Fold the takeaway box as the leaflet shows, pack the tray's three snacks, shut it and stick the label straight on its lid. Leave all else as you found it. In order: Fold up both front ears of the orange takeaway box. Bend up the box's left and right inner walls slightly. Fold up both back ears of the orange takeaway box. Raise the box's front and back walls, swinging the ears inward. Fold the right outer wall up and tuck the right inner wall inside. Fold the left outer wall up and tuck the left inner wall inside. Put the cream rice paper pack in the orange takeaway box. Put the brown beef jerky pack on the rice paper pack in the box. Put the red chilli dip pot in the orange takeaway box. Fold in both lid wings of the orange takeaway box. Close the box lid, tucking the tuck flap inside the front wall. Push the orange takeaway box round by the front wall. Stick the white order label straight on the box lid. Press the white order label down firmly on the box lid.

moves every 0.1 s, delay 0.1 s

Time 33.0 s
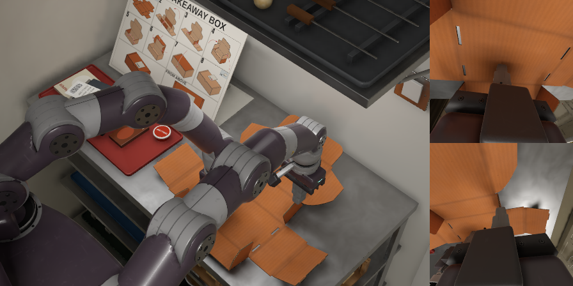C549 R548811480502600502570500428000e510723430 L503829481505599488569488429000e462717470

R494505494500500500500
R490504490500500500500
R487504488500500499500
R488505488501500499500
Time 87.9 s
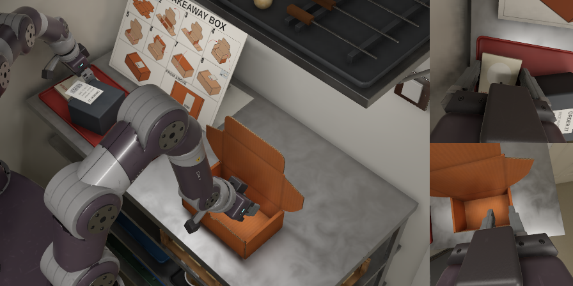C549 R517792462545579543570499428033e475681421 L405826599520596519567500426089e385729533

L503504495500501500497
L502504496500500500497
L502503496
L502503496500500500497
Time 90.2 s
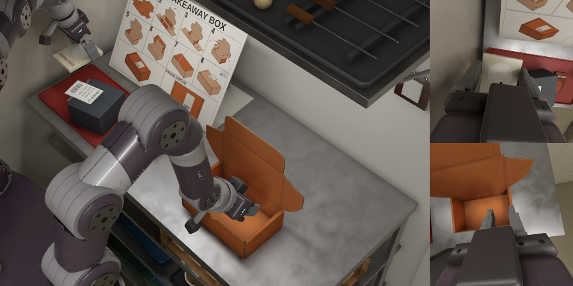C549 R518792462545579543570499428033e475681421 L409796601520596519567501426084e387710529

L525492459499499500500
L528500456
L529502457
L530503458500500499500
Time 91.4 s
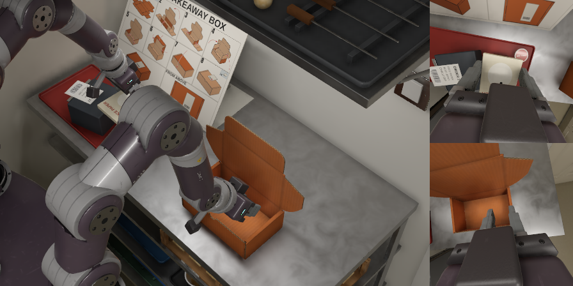C549 R518792462545579543570499428033e475681421 L449799549520596520569501428084e409691502

L534504462
L535504463
L535505463
L535505462
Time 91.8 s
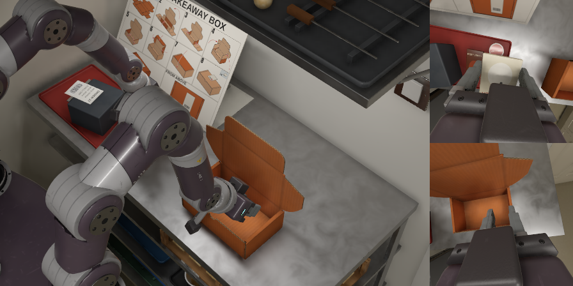C549 R518792462545579543570499428033e475681421 L464801533520596521569501428084e419692494

L534505462499500499500
L534505462
L533505464
L528504470
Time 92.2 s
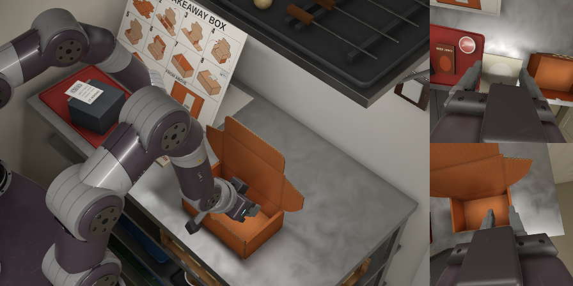C549 R518792462545579543570499428033e475681421 L479804517520596520569501428084e427695485

L520503477
L512501486500500499500
L505500492
L501499496
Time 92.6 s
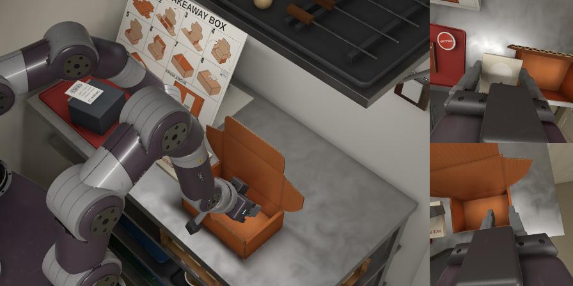C549 R518792462545579543570500428033e475681421 L485805510521596521570500428084e431697481

L499499498
hold
hold
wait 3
L498500501
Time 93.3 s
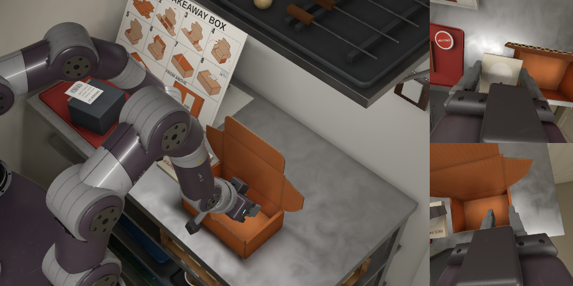C549 R518792462545579543570500428033e475681421 L485805509521596520570500428084e431697481

hold
hold
hold
B500497500
B500485500
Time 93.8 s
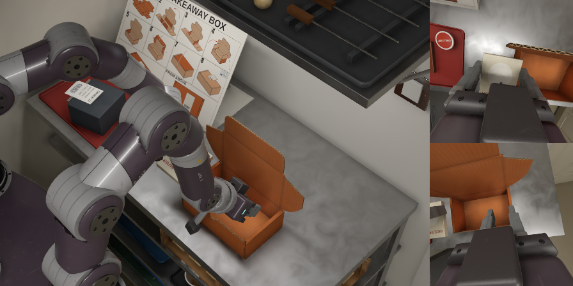C549 R518792462545579543570500428033e475681421 L485805510521596520570500428084e431697481

B499470500
R503500496501500501500 B498457501
R504501494 L504498494 B498450500
B499450500
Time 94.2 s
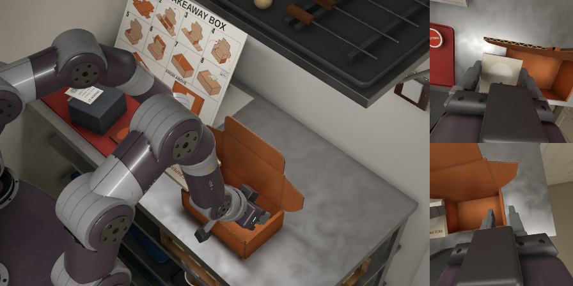C549 R527792452544579543570500428033e487681408 L494805499521596520570500428084e443697468

B499458500
B499472500
B500489500
hold
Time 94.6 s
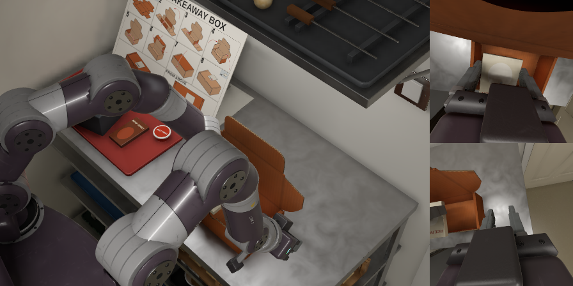C549 R540792439544579544570501428033e496681399 L507805487521596521570501428084e451697459

hold
hold
hold
hold
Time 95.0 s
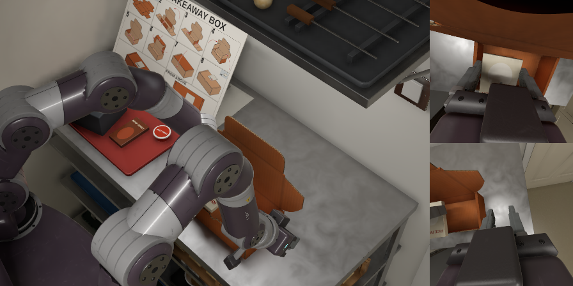C549 R538792441544579543570500428033e496681400 L505805488521596520570500428084e451697459

hold
hold
hold
L504501504
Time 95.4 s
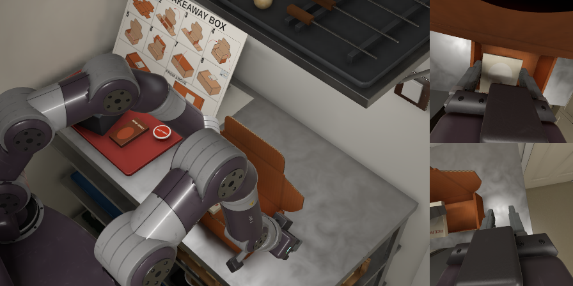C549 R539792440544579543570500428033e496681399 L506805488521596520570500428084e451697459

L510504507500499500500
L507512505
L502520501
L499523499500500499500
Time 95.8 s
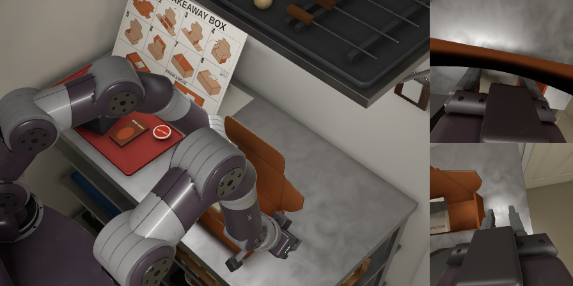C549 R539792440544579543570500428033e496681399 L509809490520596520570500429084e455703461

L498524498
L498524499
L498523499
L499517500
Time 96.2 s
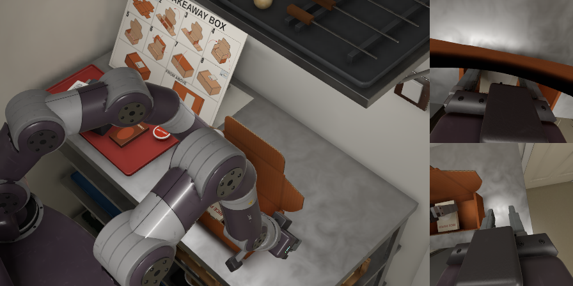C549 R538792440544579543570500428033e496681399 L508820490521596520570500429084e457711462

L500510501
L501506502
L502504503
L501503502
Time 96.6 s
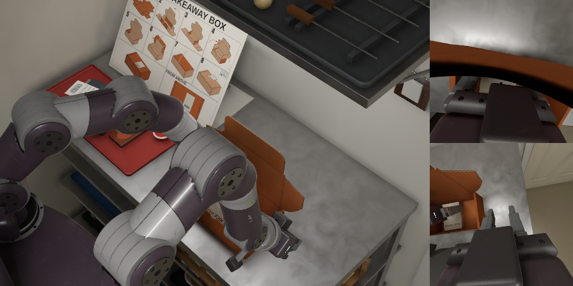C549 R538792440544579543570500428033e496681399 L509825490521596521570500429084e459715463

L500502500500500500510
hold
hold
hold
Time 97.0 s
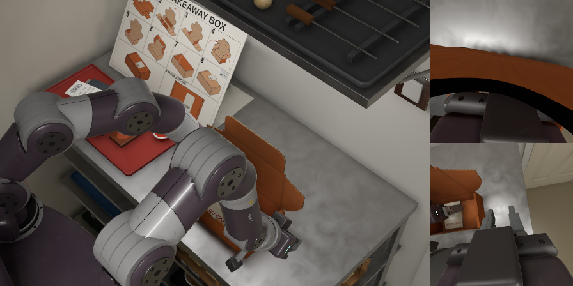C549 R538792440544579543570500428033e496681399 L510826491521596520570500429084e459716463

hold
hold
hold
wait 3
L499478500
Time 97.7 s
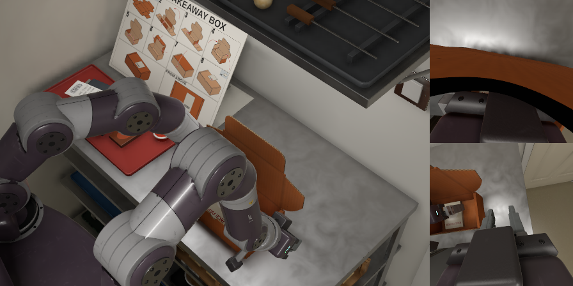C549 R538792440544579543570500428033e496681399 L510826491521596520570500429094e459716463

L498457501
L491453504
L482459509499500501497
L470475517498500502500
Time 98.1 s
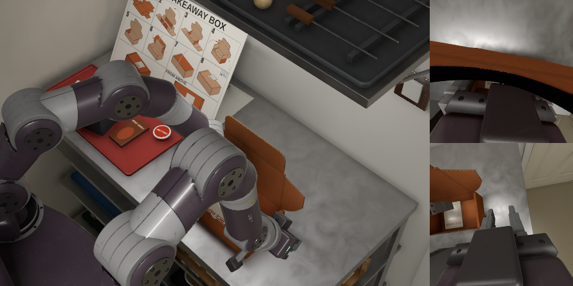C549 R538792440544579543570500428033e496681399 L506808493521596520570499429091e453701463

L461490524498500502497
L457496527498500502500
L457497528498500503497
L457498529499500503500
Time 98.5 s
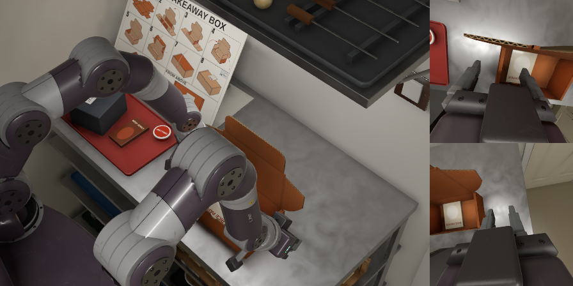C549 R538792440544579543570500428033e496681399 L489806504518597517570499429085e444695470

L458499530499500503497
L459499531498500503500
L460500532498500503497
L461501533
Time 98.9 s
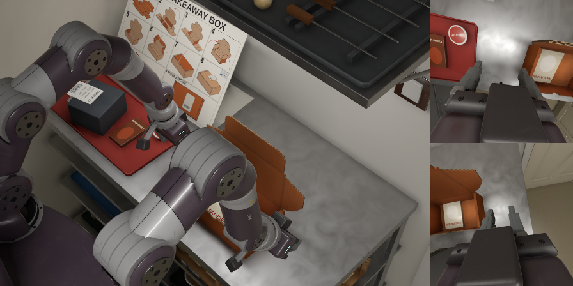C549 R538792440544579543570500428033e496681399 L472805518515598514570499428079e435694479

L461501533499500502497
L461500533498500503500
L461500533498500503497
L461501533499500503500
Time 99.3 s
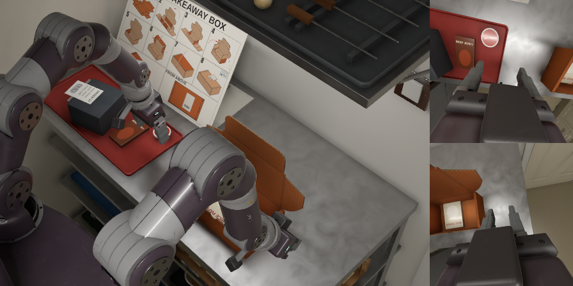C549 R538792440544579543570500428033e496681399 L456806533513599510569499428073e426696488

L462501532499500503497
L469500527499500502500
L476499519499500502497
L485499512
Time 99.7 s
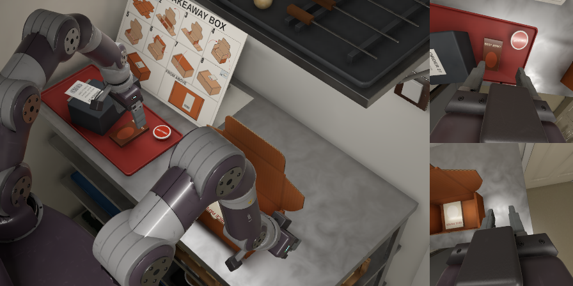C549 R538792441544579543570500428033e496681399 L442806544510599508569499428067e419699495

L492499506500499501497
L496500501
L498499500501500500500
hold
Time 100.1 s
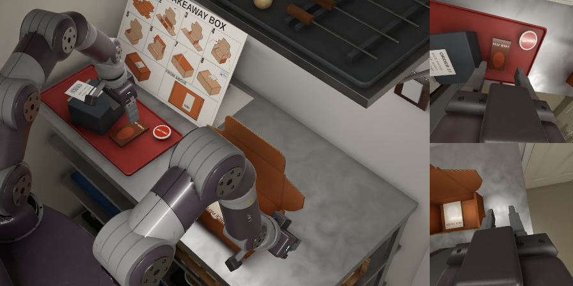C549 R538792440544579543570500428033e496681399 L440807546509599508570499428064e418700496

hold
L500499499
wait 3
L500498498
L501498498
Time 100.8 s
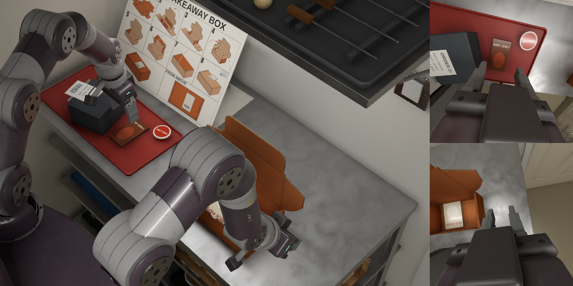C549 R538792440544579543570500428033e496681399 L440806547509599508570500428064e418700496

hold
hold
hold
L498514500
L497527502
